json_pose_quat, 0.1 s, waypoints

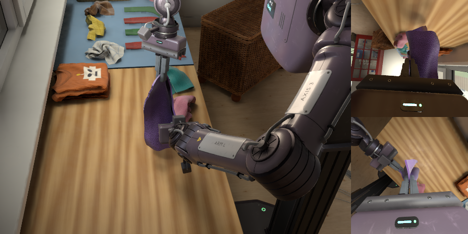R 403 -71 1101, 9 15 -99, 79 -61 -2, 3. L 366 -34 947, 0 -86 -51, 100 0 0, 3. Base. Camera 502 819 1717, -12 -75 -65, -99 14 3
{"right": {"position": [0.403, -0.071, 1.101], "rotation": [0.048, -0.895, -0.437, -0.072], "gripper": 0.003}, "left": {"position": [0.366, -0.034, 0.947], "rotation": [0.349, 0.615, 0.614, -0.349], "gripper": 0.003}, "base": [0.000, 0.000, 0.000]}

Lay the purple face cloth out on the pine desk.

{"right": {"position": [0.401, -0.072, 1.100], "rotation": [0.051, -0.922, -0.377, -0.068], "gripper": 0.001}, "left": {"position": [0.365, -0.026, 0.950], "rotation": [0.342, 0.619, 0.618, -0.344], "gripper": 0.000}, "base": [0.000, 0.000, 0.001]}
